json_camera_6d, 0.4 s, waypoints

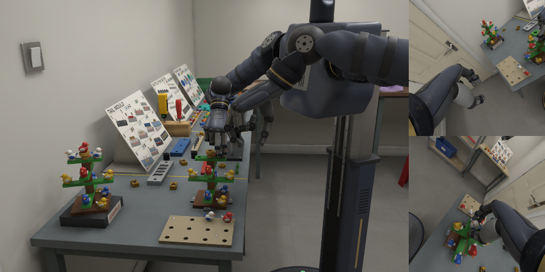R 57 51 1113, 2 96 27, -16 27 -95, 25, tips 15 27 125, 24 67 125, 6 67 125, -10 40 58, -22 40 54. L 99 8 746, 4 95 32, 98 2 -18, 28, tips 15 -25 124, 23 -68 126, 6 -69 126, -10 -40 66, -21 -39 59. Base. Camera 1374, -3 -95 -31
{"right": {"position": [0.057, 0.051, 1.113], "rotation": [0.988, 0.027, -0.154, -0.156, 0.269, -0.951], "gripper": 0.025, "thumb": [0.015, 0.027, 0.125], "index": [0.024, 0.067, 0.125], "middle": [0.006, 0.067, 0.125], "ring": [-0.010, 0.040, 0.058], "little": [-0.022, 0.040, 0.054]}, "left": {"position": [0.099, 0.008, 0.746], "rotation": [0.175, -0.317, 0.932, 0.984, 0.022, -0.177], "gripper": 0.028, "thumb": [0.015, -0.025, 0.124], "index": [0.023, -0.068, 0.126], "middle": [0.006, -0.069, 0.126], "ring": [-0.010, -0.040, 0.066], "little": [-0.021, -0.039, 0.059]}, "base": [0.000, 0.000, 0.000]}

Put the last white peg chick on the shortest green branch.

{"right": {"position": [0.049, 0.017, 1.113], "rotation": [0.982, 0.036, -0.183, -0.186, 0.268, -0.945], "gripper": 0.025, "thumb": [0.015, 0.027, 0.125], "index": [0.024, 0.066, 0.125], "middle": [0.006, 0.067, 0.125], "ring": [-0.010, 0.040, 0.064], "little": [-0.021, 0.039, 0.058]}, "left": {"position": [0.084, 0.030, 0.790], "rotation": [0.021, -0.314, 0.949, 0.999, -0.029, -0.032], "gripper": 0.027, "thumb": [0.015, -0.025, 0.124], "index": [0.023, -0.067, 0.125], "middle": [0.006, -0.068, 0.125], "ring": [-0.010, -0.040, 0.066], "little": [-0.021, -0.040, 0.059]}, "base": [0.000, 0.000, 0.000]}
